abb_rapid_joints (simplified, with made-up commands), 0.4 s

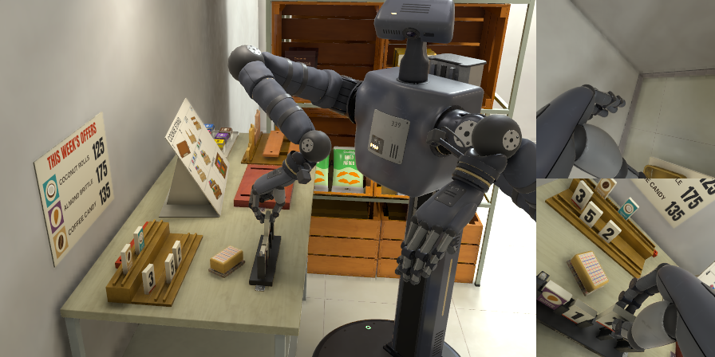R joints 113 11 -116 116 -99 95 -40, 445 -65 120, -3 -9 -100, 77 -64 3, 7, tips 16 37 124, 23 58 125, 6 58 125, -10 43 56, -22 42 51. L joints 31 72 7 115 74 -99 22, 453 427 267, 0 0 -100, -100 0 0, 96, tips 15 12 123, 21 -106 124, 4 -106 125, -13 -107 122, -28 -104 102. Torso joints 650. Camera 1085 906 752, -50 -76 -41, -83 55 0
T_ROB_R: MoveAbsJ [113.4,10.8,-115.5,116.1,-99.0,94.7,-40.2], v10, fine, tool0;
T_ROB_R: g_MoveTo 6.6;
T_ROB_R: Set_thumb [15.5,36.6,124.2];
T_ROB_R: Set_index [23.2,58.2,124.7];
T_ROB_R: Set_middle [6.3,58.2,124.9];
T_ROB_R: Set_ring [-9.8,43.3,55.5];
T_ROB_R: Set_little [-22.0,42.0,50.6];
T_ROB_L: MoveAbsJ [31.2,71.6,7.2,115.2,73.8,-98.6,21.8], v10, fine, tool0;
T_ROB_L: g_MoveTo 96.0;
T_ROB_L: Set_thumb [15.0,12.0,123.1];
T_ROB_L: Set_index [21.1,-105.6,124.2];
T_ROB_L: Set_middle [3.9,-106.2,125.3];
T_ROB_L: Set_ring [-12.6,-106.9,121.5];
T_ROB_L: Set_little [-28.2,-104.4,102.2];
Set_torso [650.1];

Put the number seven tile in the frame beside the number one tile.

T_ROB_R: MoveAbsJ [112.8,11.6,-115.2,115.2,-98.2,93.9,-42.1], v10, fine, tool0;
T_ROB_R: g_MoveTo 0.0;
T_ROB_R: Set_thumb [16.4,48.3,120.3];
T_ROB_R: Set_index [22.0,50.7,122.0];
T_ROB_R: Set_middle [5.9,53.3,122.4];
T_ROB_R: Set_ring [-9.9,43.5,55.4];
T_ROB_R: Set_little [-21.5,41.6,51.0];
T_ROB_L: MoveAbsJ [31.0,71.6,7.4,115.2,73.8,-98.6,21.8], v10, fine, tool0;
